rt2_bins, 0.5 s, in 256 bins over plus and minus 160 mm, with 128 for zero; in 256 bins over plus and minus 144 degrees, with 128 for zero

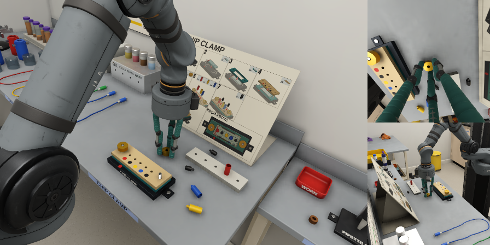R 305 -455 19, 0 1 -100, 77 -64 0, 27. Base. Camera -195 -233 502, 72 -39 -57, -40 -91 10

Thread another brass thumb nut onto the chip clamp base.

0 120 133 157 117 132 164 213 128 128 128
